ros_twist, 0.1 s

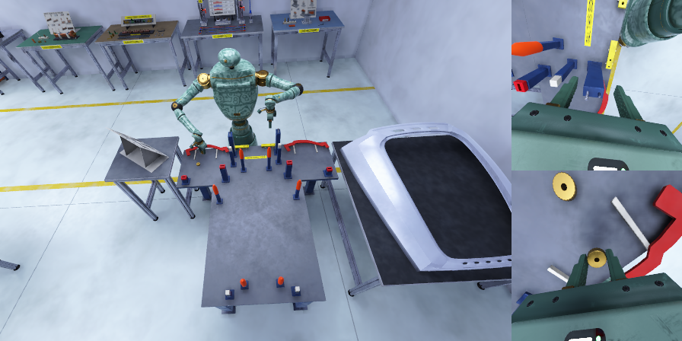R 412 -326 57, 0 -2 -100, -50 -87 2, 33. L 403 283 344, 0 1 -100, -100 7 0, 67. Base. Camera 1718 188 1481, -60 -2 -80, 2 100 -4

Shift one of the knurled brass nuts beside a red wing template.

right_twist: {linear: {x: 0.000, y: 0.004, z: -0.101}, angular: {x: 0.00, y: 0.00, z: 0.00}}
right_gripper: {position: 0.000}
left_twist: {linear: {x: 0.000, y: 0.000, z: 0.000}, angular: {x: 0.00, y: 0.00, z: 0.00}}
left_gripper: {position: 0.067}
cmd_vel: {linear: {x: 0.000, y: 0.000}, angular: {z: 0.00}}
